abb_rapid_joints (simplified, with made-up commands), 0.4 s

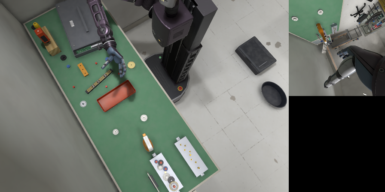R joints 113 35 -104 119 31 0 -42, 455 123 1250, 67 73 15, -61 65 -45, 81, tips 13 -10 103, 18 89 104, 3 90 105, -11 90 102, -24 88 86. Torso joints 703. Base. Camera 506 528 2234, -12 -22 -97, -87 50 0
MoveAbsJ [113.5,34.8,-103.8,118.8,31.4,0.1,-41.7], v10, fine, tool0;
g_MoveTo 80.6;
Set_thumb [12.6,-10.4,103.3];
Set_index [17.7,89.0,104.3];
Set_middle [3.3,89.6,105.3];
Set_ring [-10.6,90.0,102.2];
Set_little [-23.7,87.9,85.7];
Set_torso [702.6];
Set_base [0.0,0.0,0.0];

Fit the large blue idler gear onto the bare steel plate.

MoveAbsJ [101.1,43.1,-102.7,120.5,60.0,-23.0,-24.1], v500, fine, tool0;
Set_thumb [12.5,-10.3,103.3];
Set_ring [-10.6,89.9,102.2];
